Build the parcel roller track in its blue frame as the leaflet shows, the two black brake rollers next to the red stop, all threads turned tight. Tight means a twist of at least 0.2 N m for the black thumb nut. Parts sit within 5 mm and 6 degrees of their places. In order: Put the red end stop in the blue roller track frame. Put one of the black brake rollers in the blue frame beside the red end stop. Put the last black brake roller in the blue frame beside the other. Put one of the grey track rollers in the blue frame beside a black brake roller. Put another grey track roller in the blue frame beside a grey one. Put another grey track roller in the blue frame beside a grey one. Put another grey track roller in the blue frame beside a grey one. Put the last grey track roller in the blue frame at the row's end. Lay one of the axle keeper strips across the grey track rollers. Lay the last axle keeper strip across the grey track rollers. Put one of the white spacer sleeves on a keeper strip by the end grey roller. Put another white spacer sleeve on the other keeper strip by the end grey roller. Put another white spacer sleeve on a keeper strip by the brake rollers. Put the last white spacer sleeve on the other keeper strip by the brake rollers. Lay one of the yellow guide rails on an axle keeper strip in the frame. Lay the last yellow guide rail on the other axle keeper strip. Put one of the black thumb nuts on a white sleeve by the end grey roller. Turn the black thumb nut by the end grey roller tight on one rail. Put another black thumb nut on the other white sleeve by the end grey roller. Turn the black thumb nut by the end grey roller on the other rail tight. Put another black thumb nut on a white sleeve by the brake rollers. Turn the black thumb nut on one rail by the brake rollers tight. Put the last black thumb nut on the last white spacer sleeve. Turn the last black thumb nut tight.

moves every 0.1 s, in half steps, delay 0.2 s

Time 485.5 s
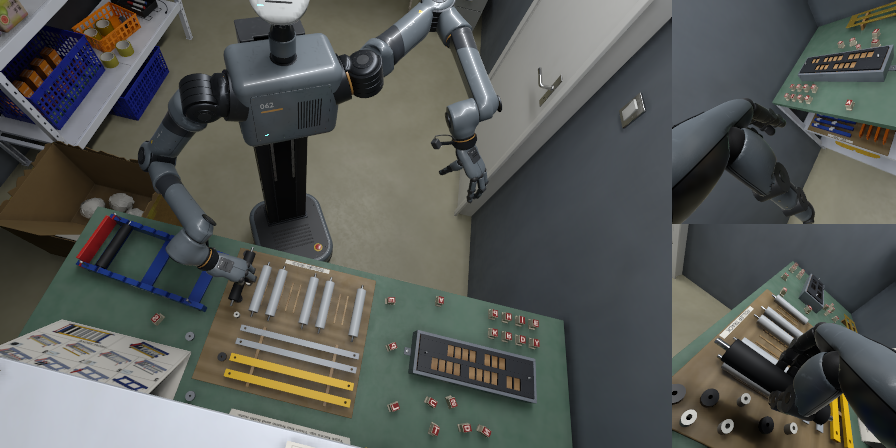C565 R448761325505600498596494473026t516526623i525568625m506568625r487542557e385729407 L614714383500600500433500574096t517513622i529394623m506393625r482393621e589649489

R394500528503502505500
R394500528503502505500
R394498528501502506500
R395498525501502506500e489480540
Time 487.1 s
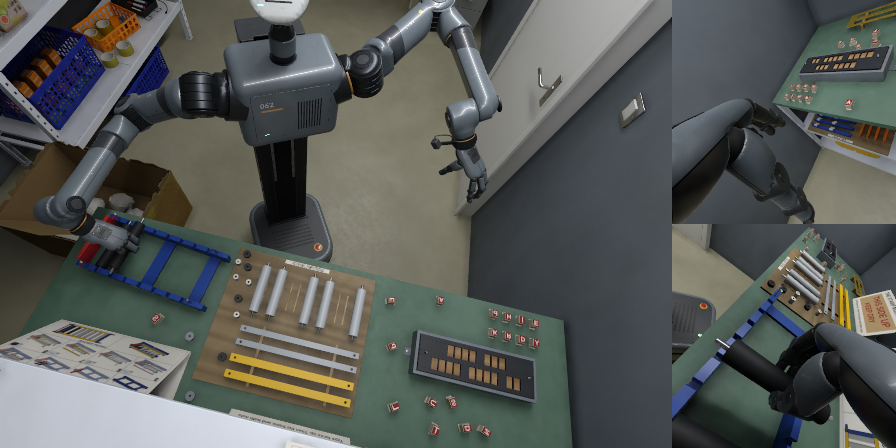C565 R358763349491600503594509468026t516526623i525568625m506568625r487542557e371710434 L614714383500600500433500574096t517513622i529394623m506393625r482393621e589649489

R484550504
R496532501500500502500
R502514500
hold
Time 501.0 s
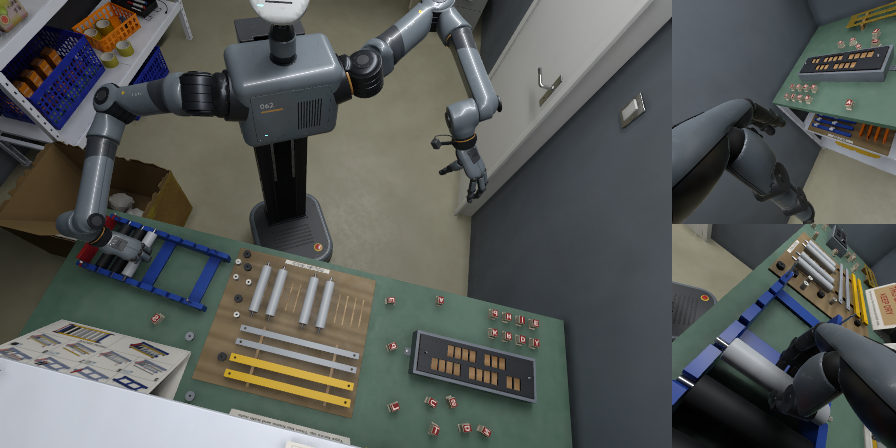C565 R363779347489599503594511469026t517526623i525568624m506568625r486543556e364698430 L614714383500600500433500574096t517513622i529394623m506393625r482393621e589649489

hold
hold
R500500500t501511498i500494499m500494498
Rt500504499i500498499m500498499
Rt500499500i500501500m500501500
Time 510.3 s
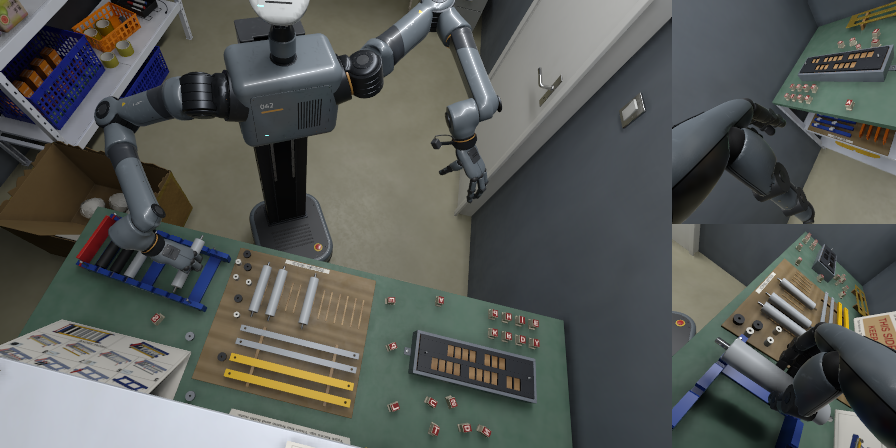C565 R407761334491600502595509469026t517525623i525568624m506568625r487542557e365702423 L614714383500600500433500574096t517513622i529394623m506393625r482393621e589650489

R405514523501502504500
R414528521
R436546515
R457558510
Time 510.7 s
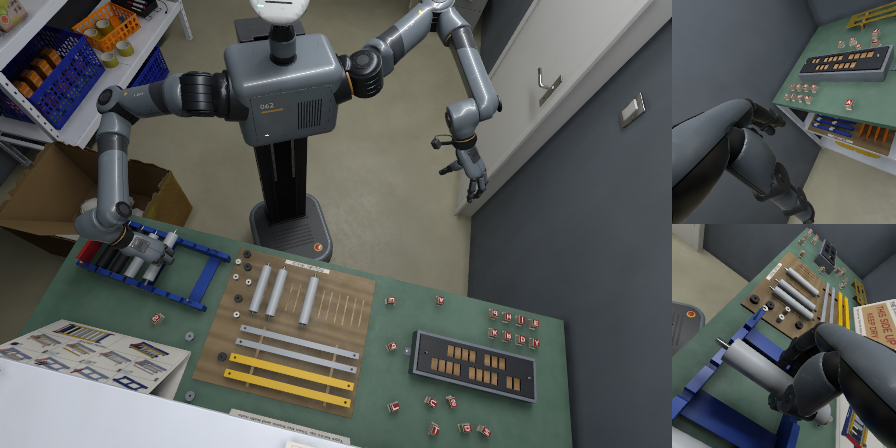C565 R385762340491600503594510468026t517525623i525568624m506568625r487542557e365700431 L614714383500600500433500574096t517513622i529394623m506393625r482393621e589650489

R479556505
R492542500
R498520500
hold
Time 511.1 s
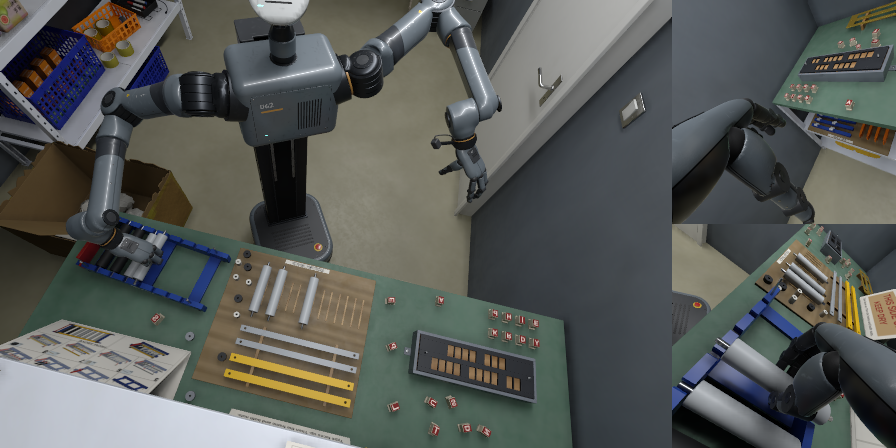C565 R375773342490599503594510468026t517525623i525568624m506568625r487542557e367703431 L614714383500600500433500574096t517513622i529394623m506393625r482393621e589650489

hold
hold
R502506501498502500500
R503514503
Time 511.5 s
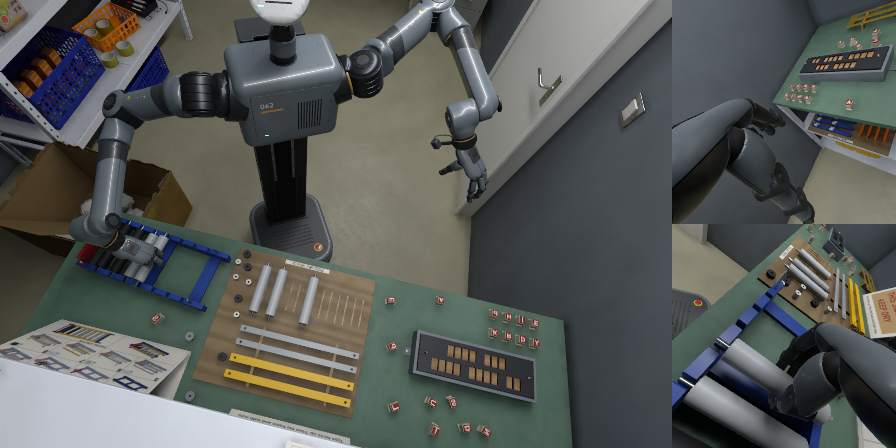C565 R375776342490599503594511468026t517525623i525568624m506568625r487542557e367704430 L614714383500600500433500574096t517513622i529394623m506393625r482393621e589650489

R503518503498502500500
R500520502
R500522502
R500520500
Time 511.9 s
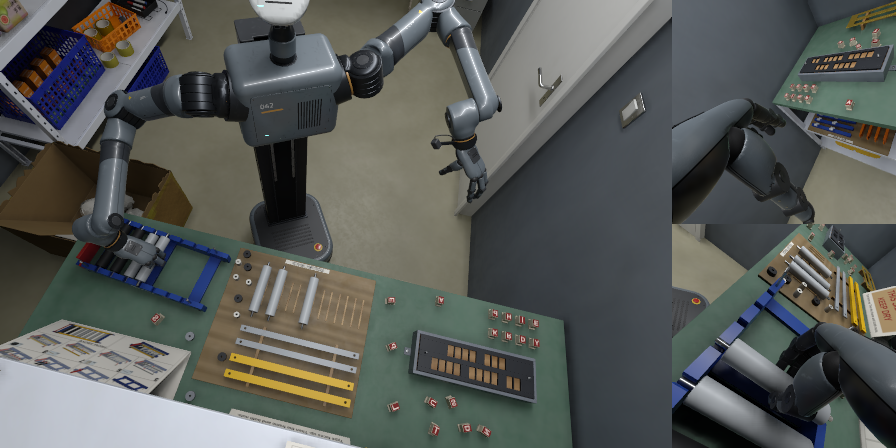C565 R375778343489599502594511467026t517525623i525568624m506568625r487542557e368705431 L614714383500600500433500574096t517513622i529394623m506393625r482393621e589650489

R500510500
hold
hold
R500500502t502511497i500495499m500495498r500501499
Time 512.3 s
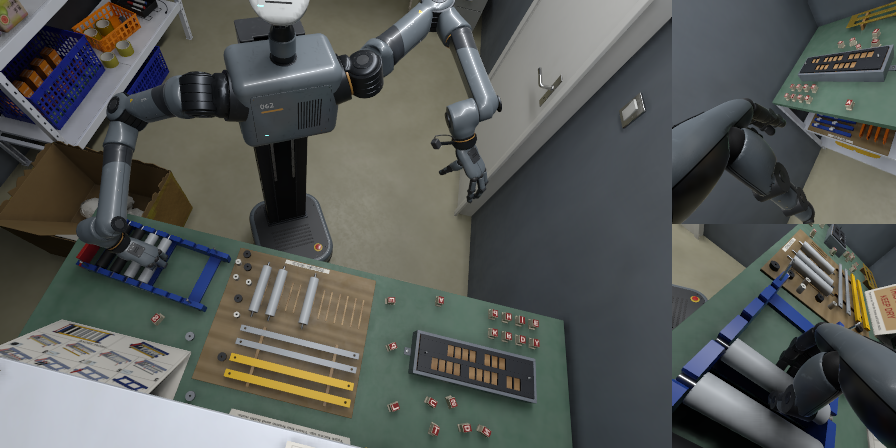C565 R375782343490599502594510467026t516525623i525568624m506568625r487542557e368707431 L614714383500600500433500574096t517513622i529394623m506393625r482393621e589650489

Rt501504500i500498500m500498500r500501500
R500500500t500499500i500501500m500501500r500499500
Rt500499500i500501500m500501500r500499501
Rt500499500i500502500m500502500
Rt500498500i500503500m500503500
hold
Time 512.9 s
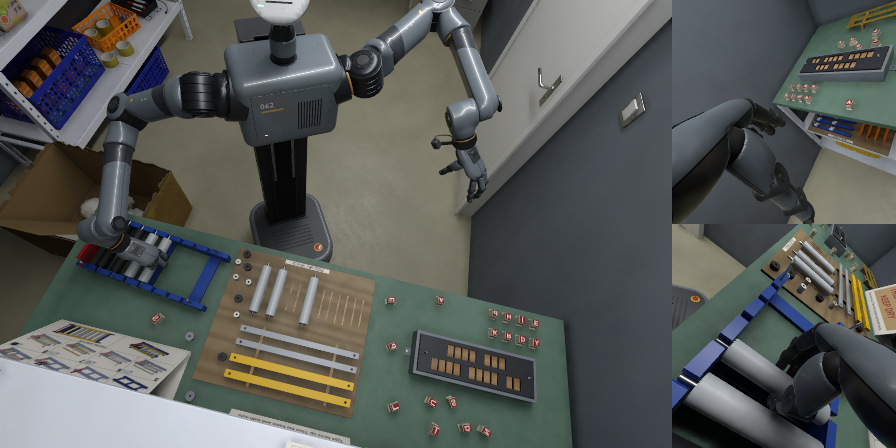C565 R375782343489599502594511467030t517523624i526570625m506570625r487542557e368707431 L614714383500600500433500574096t517513622i529394623m506393625r482393621e589650489

Ri500501500
R500498500t500499500r500499503
R502484500r500499505
R506468499r500498506
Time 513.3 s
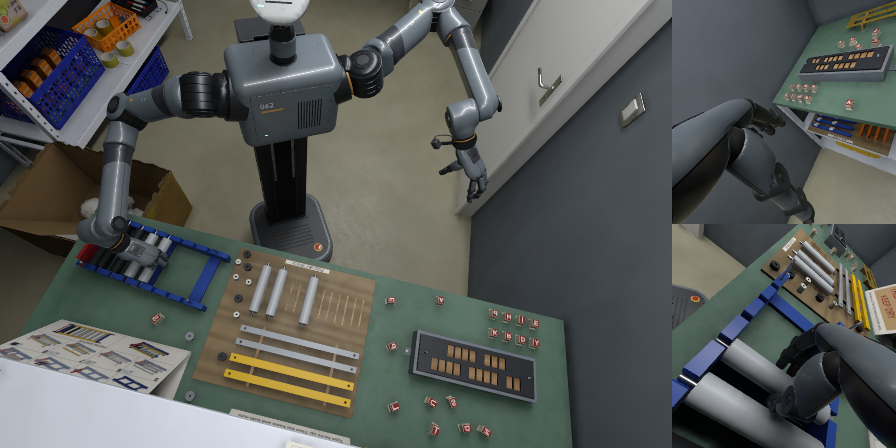C565 R375782343489599502594511467034t516522624i526572625m506572625r487542558e368707431 L614714383500600500433500574096t517513622i529394623m506393625r482393621e589650489

R527458493r500499506
R552458487500498500500r500500504
R578472481500498498500i500501500
R595490477499498496500
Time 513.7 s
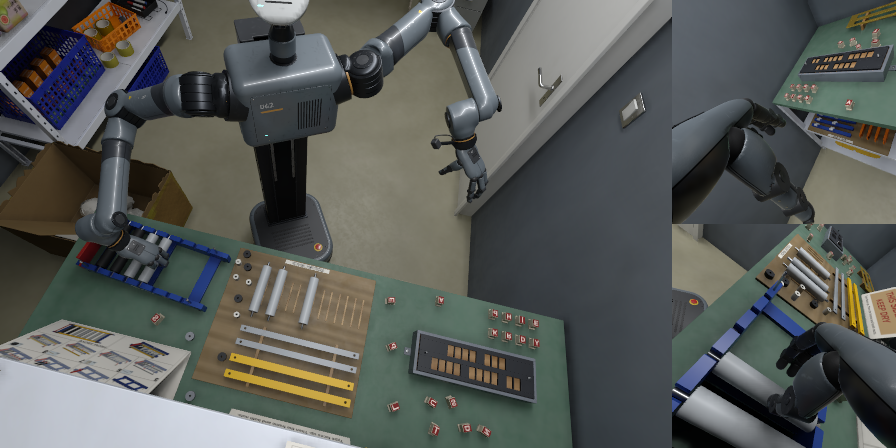C565 R379776342489599502594511467034t516521624i526572625m506573625r487540565e368705432 L614714383500600500433500574096t517513622i529394623m506393625r482393621e589650489

R601500474
R603500473500498498500
R603500475499496496500
R601500476
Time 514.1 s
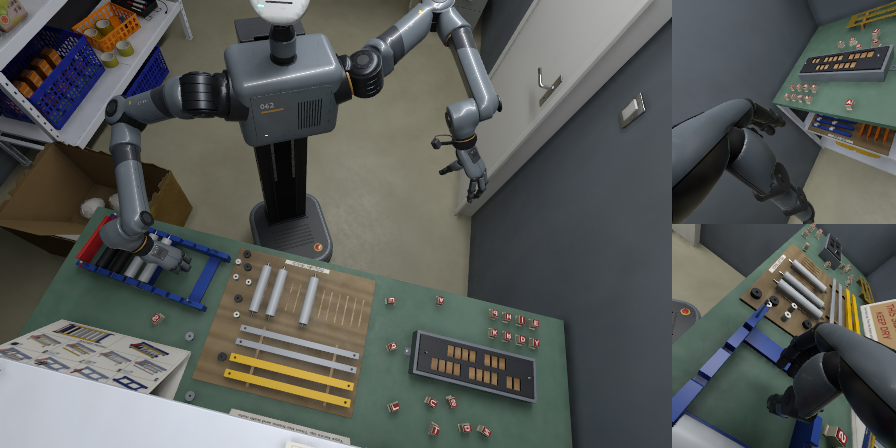C565 R399773337490600501594509468035t516521624i526573625m506573625r487540566e368707428 L614714383500600500433500574096t517513622i529394623m506393625r482393621e589650489

R601500476499498496500
R601500476499498496500
R601500476
R601500476500498498500
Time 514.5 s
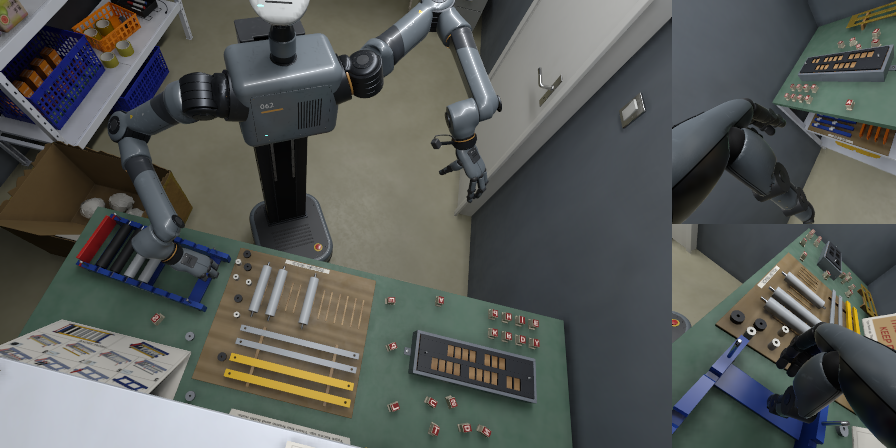C565 R421774331493600501595507470035t516521624i526573625m506573625r487540566e370712419 L614714383500600500433500574096t517513622i529394623m506393625r482393621e589650489

R601500476499496496500
R602500478
R602500478497498497500
R601498476497498497500
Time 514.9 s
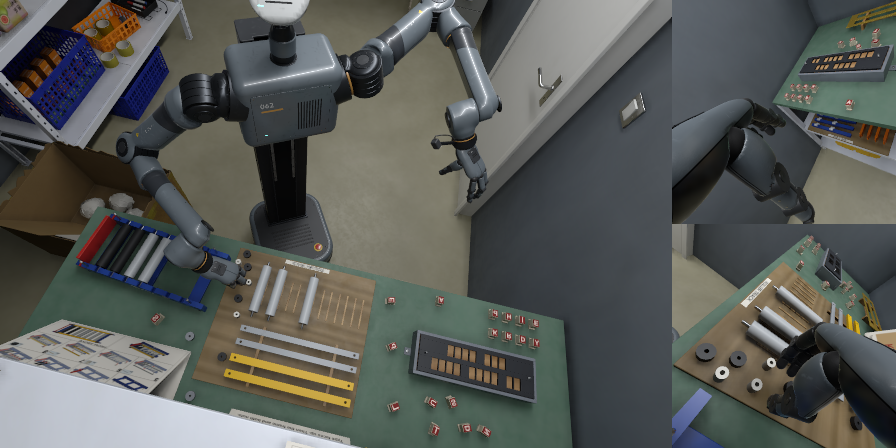C565 R443774326494600501596506472035t516521624i526573625m506573625r487540566e375718407 L614714383500600500433500574096t517513622i529394623m506393625r482393621e589650489

R601498476499498496500
R601500476499498496500
R601500476499498496500
R601500476499496496500
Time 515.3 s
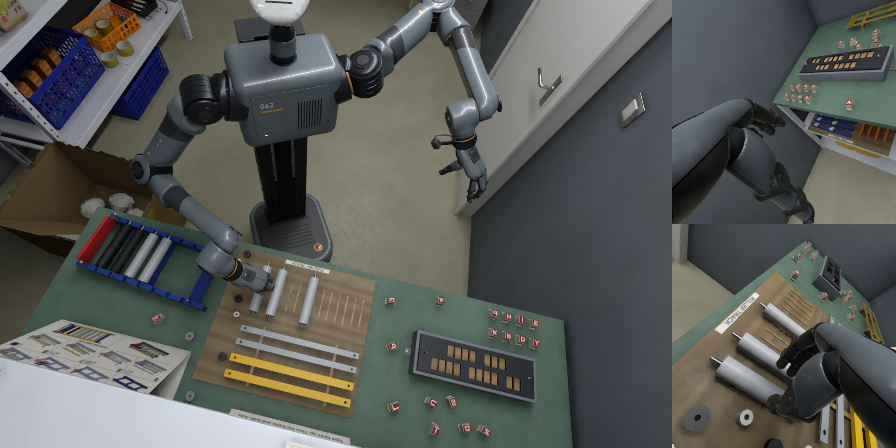C565 R465774320496600501596504473035t516521624i526573625m506573625r487540566e385726394 L614714383500600500433500574096t517513622i529394623m506393625r482393621e589650489

R601500476
R599500476498498499500
R595500477497498497500
R586502479
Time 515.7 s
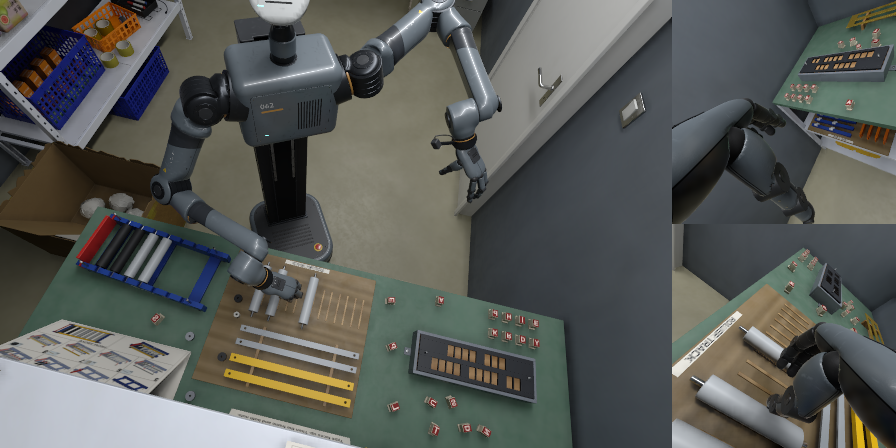C565 R487774314498600501597502475035t516521624i526573625m506573625r487540566e399731382 L614714383500600500433500574096t517513622i529394623m506393625r482393621e589650489

R558512486
R531520492
R510516498500500498500
hold
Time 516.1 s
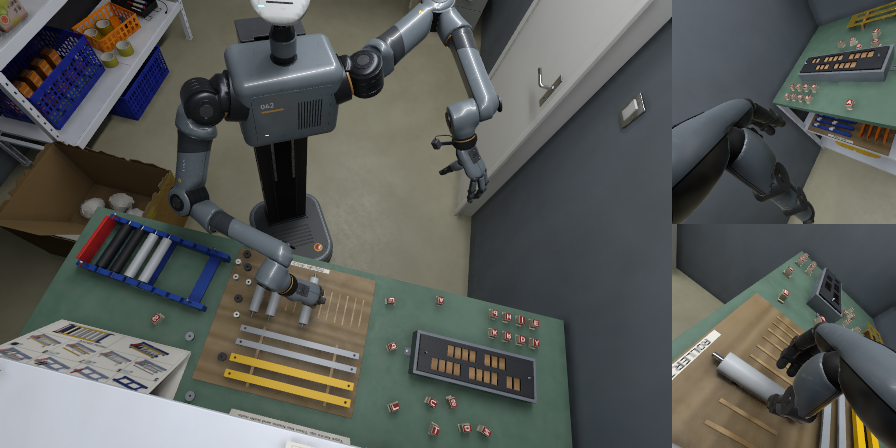C565 R503776310499600500597501476035t516521624i526573625m506573625r487540566e413732374 L614715383500600500433500574096t517513622i529394623m506393625r482393621e589650489

hold
hold
R500512498
R498524499
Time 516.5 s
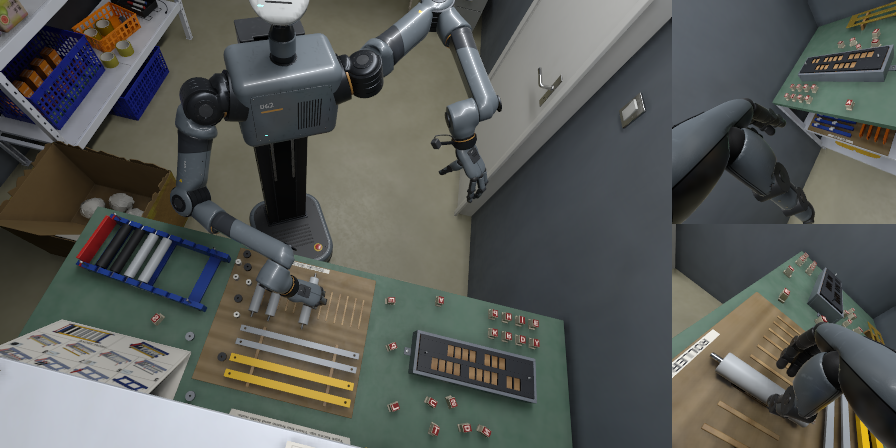C565 R503777310499600500597500476035t516521624i526573625m506573625r487540566e414732374 L614714383500600500433500574096t517513622i529394623m506393625r482393621e589650489

R498532499
R498534500
R500530500
R500526500
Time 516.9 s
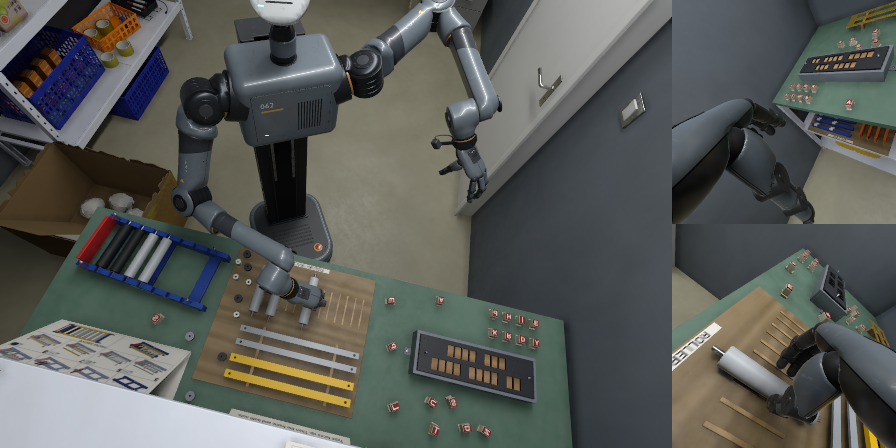C565 R503782310499600500597500476035t516521624i526573625m506573625r487540566e415733375 L614715383500600500433500574096t517513622i529394623m506393625r482393621e589650489

R500514500
hold
hold
Rt500503500i500497500m500497500
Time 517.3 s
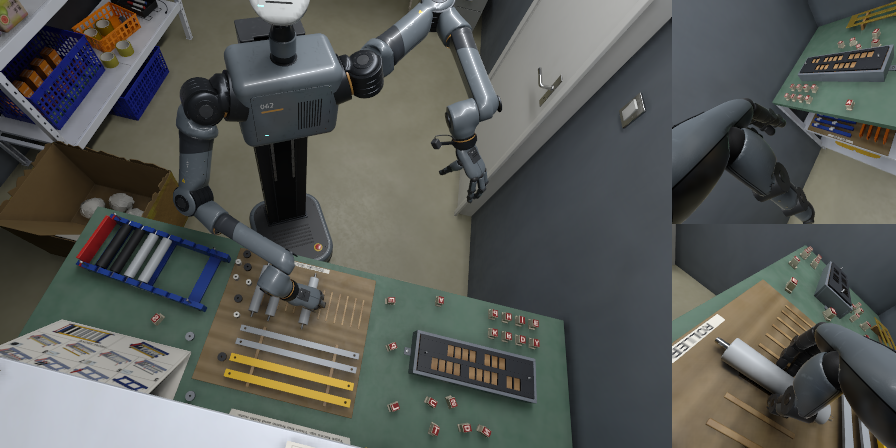C565 R503787310499600500597500476035t516521624i526573625m506573625r487540566e415733375 L614715383500600500433500574096t517513622i529394623m506393625r482393621e589650489

R500500500t500505500i500495500m500494500
Rt500505500
Rt500505500i500499500m500500499
Rt501504499i500499500m500498499
Rt501510498i500496499m500495498r500500498
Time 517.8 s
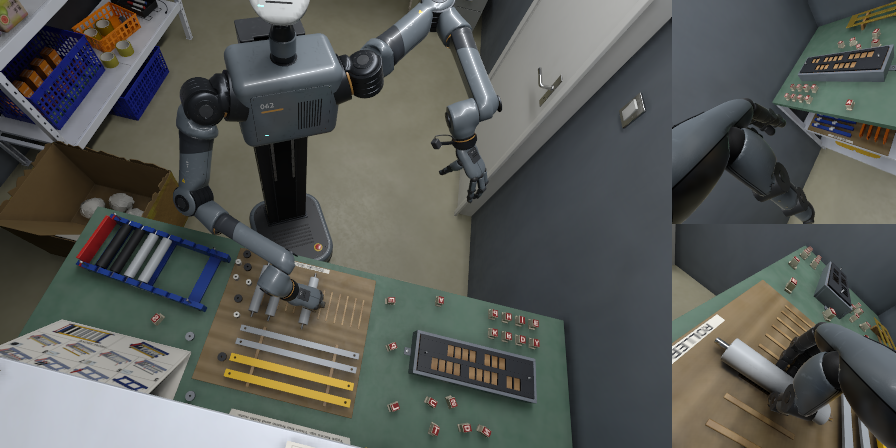C565 R503787310499600500597500476029t516524624i526570625m506570625r487540566e415733375 L614715383500600500433500574096t517513622i529394623m506393625r482393621e589650489

Rt502514496i499492498m500491497r500500497
Rt501514496m500491497
R500498500t501515496i499491498m500491497r500500497
R500482500r500500497
R498462500i499492498
